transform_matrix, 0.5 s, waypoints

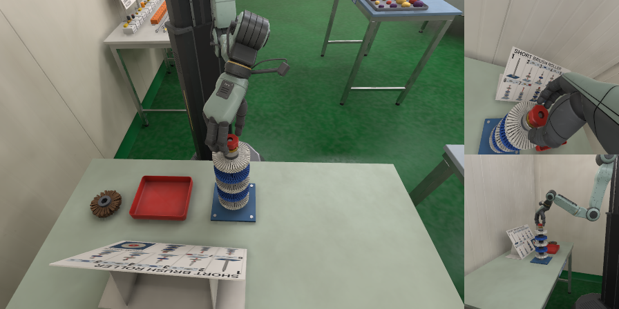R 491 -261 334, -1 0 -100, 32 -95 -1, 55, tips 19 19 149, 31 93 150, 8 94 150, -14 50 71. Base. Camera 867 -500 783, -55 36 -75, 58 81 -4
matrix: 0.946 0.325 -0.008 0.491 0.325 -0.946 0.004 -0.261 -0.006 -0.007 -1.000 0.334; gripper: 0.055; thumb: 0.019 0.019 0.149; index: 0.031 0.093 0.150; middle: 0.008 0.094 0.150; ring: -0.014 0.050 0.071
base: 0.000 0.000 0.000

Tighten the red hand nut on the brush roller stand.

matrix: 0.508 0.862 -0.001 0.491 0.862 -0.508 0.004 -0.261 0.003 -0.002 -1.000 0.334; gripper: 0.056; thumb: 0.020 0.018 0.149; middle: 0.008 0.093 0.150; ring: -0.014 0.049 0.079
base: 0.000 0.000 -0.001
